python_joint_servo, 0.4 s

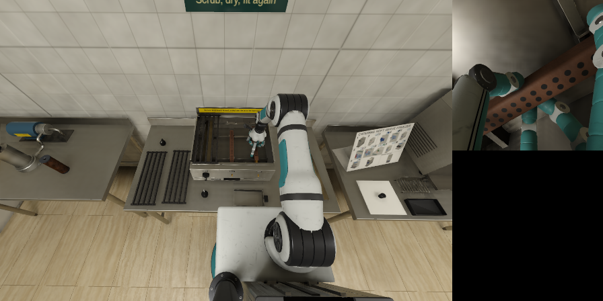R joints 1 69 76 2 34 88, 674 -3 107, 2 2 -100, 0 -100 -2, 20, tips 0 -20 146, 90 -29 145, 9 15 145, -8 15 145, -89 -29 145. Torso joints 871. Base. Camera 15 188 1044, 54 0 -84, 1 -100 0
arm.servo_j([0.014, 1.204, 1.326, 0.035, 0.594, 1.528])
arm.gripper.move(0.020)
arm.move_thumb(0.000, -0.020, 0.146)
arm.move_index(0.090, -0.029, 0.145)
arm.move_middle(0.009, 0.015, 0.145)
arm.move_ring(-0.008, 0.015, 0.145)
arm.move_little(-0.089, -0.029, 0.145)
torso.move(0.871)
base.move(0.000, 0.000, 0.000)

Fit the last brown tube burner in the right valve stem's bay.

arm.servo_j([0.014, 1.193, 1.388, 0.038, 0.541, 1.525])
arm.gripper.move(0.022)
arm.move_thumb(0.000, 0.018, 0.115)
arm.move_middle(0.011, -0.015, 0.128)
arm.move_ring(-0.008, -0.019, 0.125)
